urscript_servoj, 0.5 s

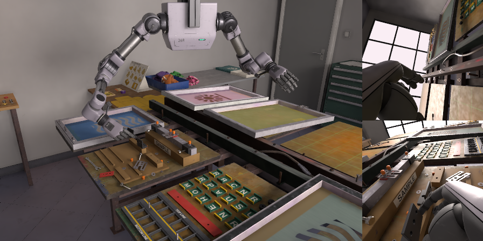R joints -9 47 79 102 -71 -32, 318 -405 69, -36 61 -71, 91 40 -12, 31, tips 15 15 124, 23 77 126, 5 45 63, -12 42 56, -28 39 51. L joints -24 35 132 -11 -51 4, 427 413 282, 42 53 -74, -90 36 -26, 96, tips 15 12 123, 26 -105 124, 5 -106 125, -16 -106 122, -40 -102 103. Torso joints 707. Base. Camera 1669 -471 668, -90 23 -36, 25 97 0
servoj([-0.1629, 0.8255, 1.3824, 1.7851, -1.2366, -0.5500]) # right
rq_move(173) # right
set_thumb([0.015, 0.015, 0.124]) # right
set_index([0.023, 0.077, 0.126]) # right
set_middle([0.005, 0.045, 0.063]) # right
set_ring([-0.012, 0.042, 0.056]) # right
set_little([-0.028, 0.039, 0.051]) # right
servoj([-0.4167, 0.6113, 2.3065, -0.1835, -0.8978, 0.0662]) # left
rq_move(0) # left
set_thumb([0.015, 0.012, 0.123]) # left
set_index([0.026, -0.105, 0.124]) # left
set_middle([0.005, -0.106, 0.125]) # left
set_ring([-0.016, -0.106, 0.122]) # left
set_little([-0.040, -0.102, 0.103]) # left
set_torso([0.707])
set_base([0.000, 0.000, 0.0000])

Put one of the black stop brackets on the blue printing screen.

servoj([-0.5513, 0.8723, 1.9369, 1.0185, -0.7036, -0.0859]) # right
rq_move(213) # right
set_thumb([0.016, 0.023, 0.123]) # right
set_index([0.022, 0.068, 0.125]) # right
set_middle([0.005, 0.044, 0.064]) # right
set_little([-0.027, 0.039, 0.052]) # right
servoj([-0.4178, 0.6138, 2.3066, -0.1846, -0.8976, 0.0688]) # left
set_base([0.000, 0.000, 0.0001])
